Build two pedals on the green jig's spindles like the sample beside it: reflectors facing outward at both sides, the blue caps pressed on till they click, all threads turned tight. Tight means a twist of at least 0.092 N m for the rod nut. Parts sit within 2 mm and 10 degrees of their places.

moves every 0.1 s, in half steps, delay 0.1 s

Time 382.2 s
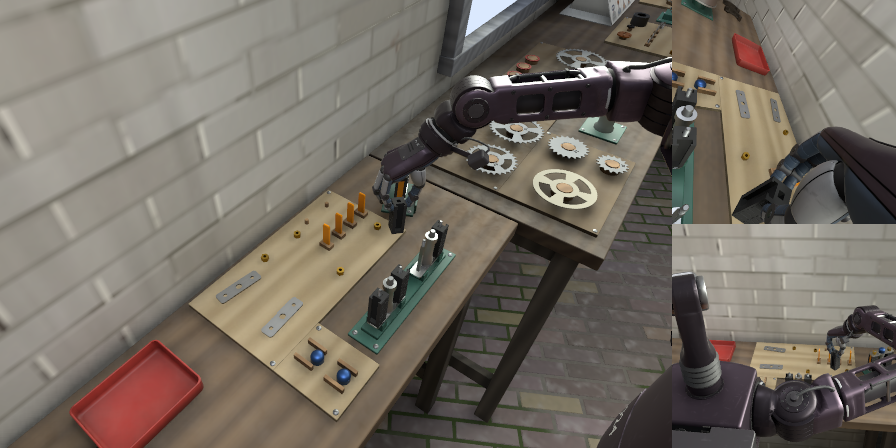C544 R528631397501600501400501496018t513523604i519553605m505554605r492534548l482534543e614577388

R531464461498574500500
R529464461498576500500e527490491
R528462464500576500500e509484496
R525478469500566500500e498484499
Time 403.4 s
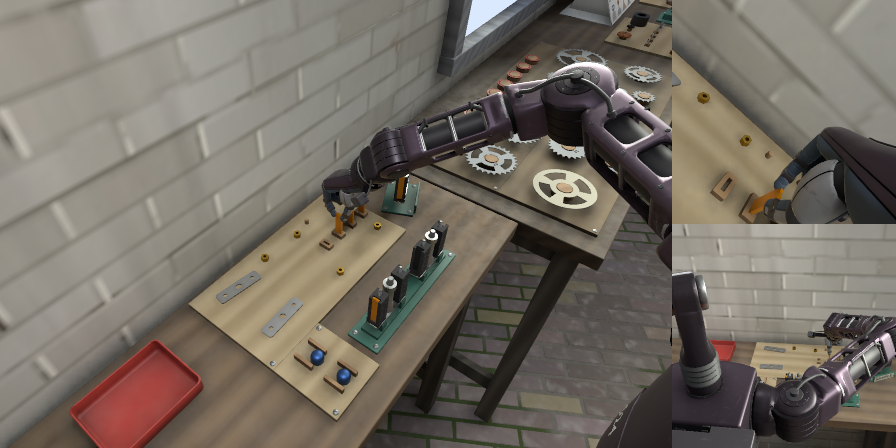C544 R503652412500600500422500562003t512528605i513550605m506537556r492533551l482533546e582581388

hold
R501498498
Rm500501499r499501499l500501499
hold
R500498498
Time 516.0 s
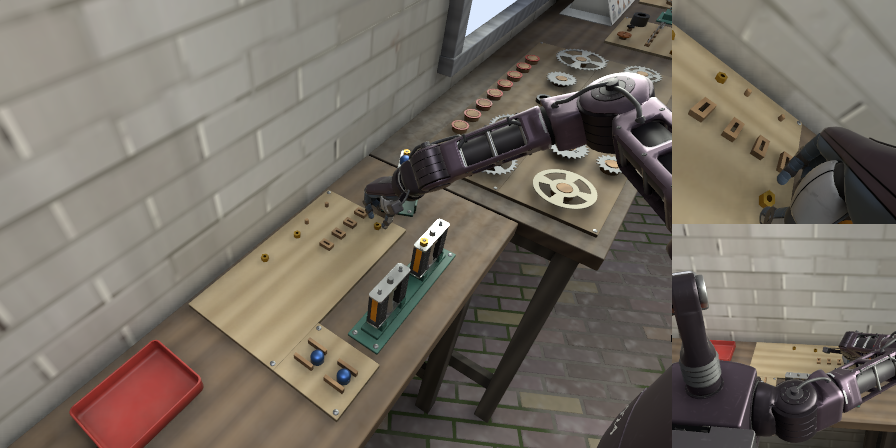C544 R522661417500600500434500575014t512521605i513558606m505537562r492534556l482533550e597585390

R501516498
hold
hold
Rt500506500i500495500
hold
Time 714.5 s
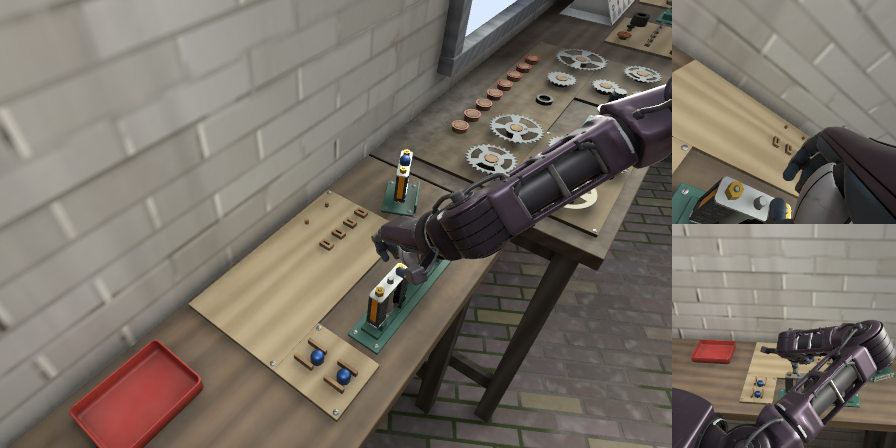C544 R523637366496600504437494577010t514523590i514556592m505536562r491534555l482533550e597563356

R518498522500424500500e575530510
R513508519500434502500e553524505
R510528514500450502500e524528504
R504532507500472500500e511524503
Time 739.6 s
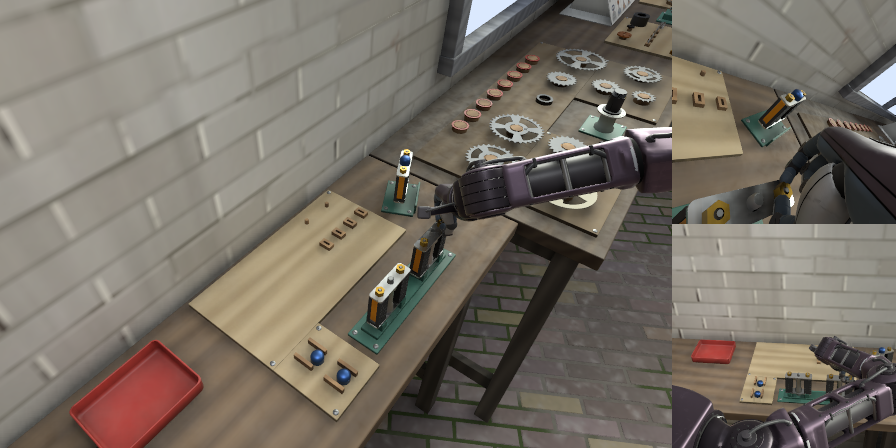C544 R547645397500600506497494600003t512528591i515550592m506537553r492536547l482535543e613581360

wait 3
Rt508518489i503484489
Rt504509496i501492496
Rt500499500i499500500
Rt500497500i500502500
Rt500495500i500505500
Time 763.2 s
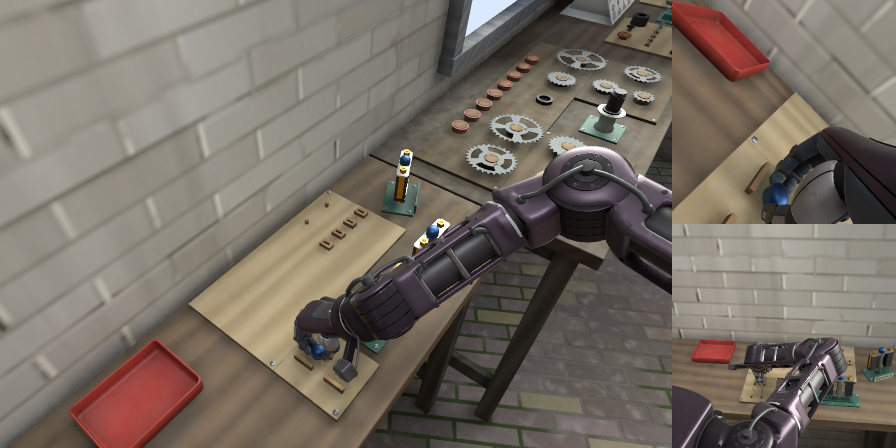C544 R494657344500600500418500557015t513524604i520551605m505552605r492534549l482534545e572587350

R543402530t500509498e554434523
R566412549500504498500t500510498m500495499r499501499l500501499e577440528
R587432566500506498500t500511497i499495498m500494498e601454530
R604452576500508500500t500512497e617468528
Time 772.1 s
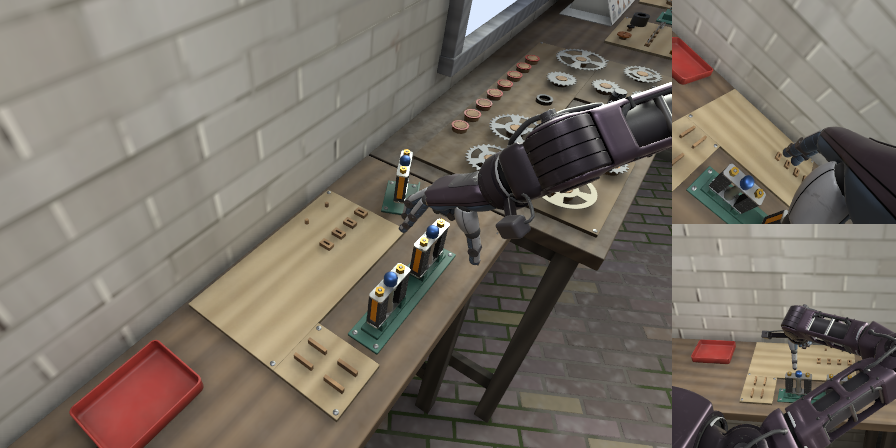C544 R536610354500600500422500562081t513489603i520590604m505590605r492533555l482533550e620558355

R542508464
R528520472
R513518484
hold
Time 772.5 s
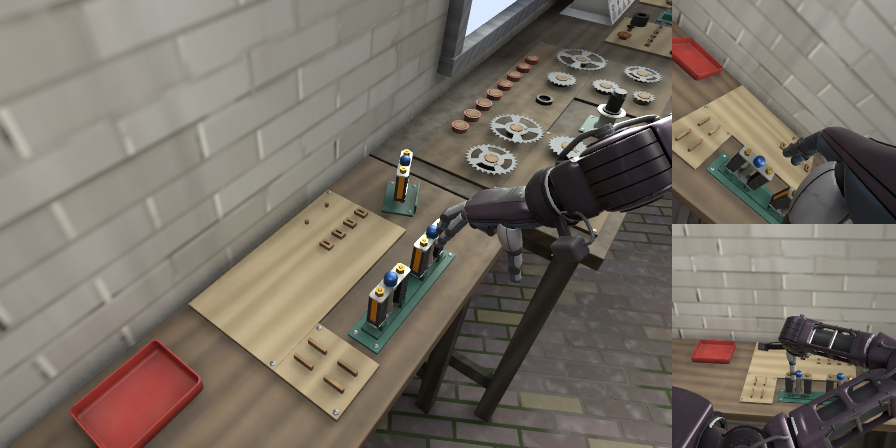C544 R545610347500600500422499562081t513489603i520590604m505590605r492533555l482533550e628559354

hold
R500500498
hold
hold
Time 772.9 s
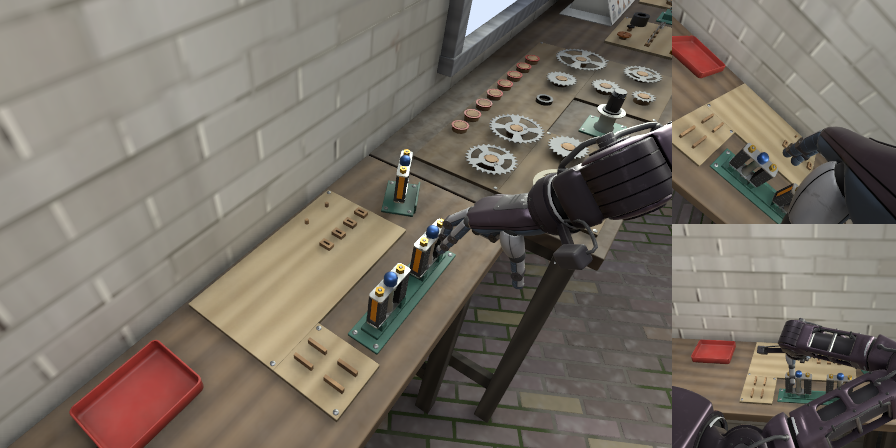C544 R546611346500600500422500562081t513489603i520590604m505590605r492533555l482533550e628559354

hold
hold
hold
hold
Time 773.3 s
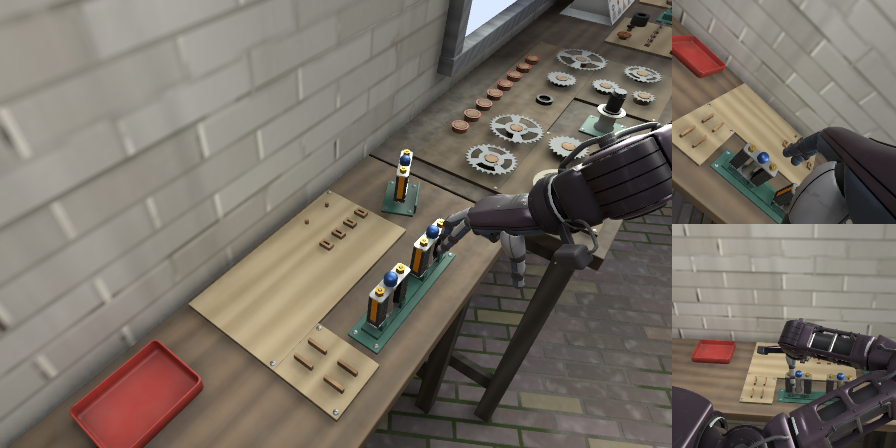C544 R546611346500600500422500562081t513489603i520590604m505590605r492533555l482533550e628559354

done
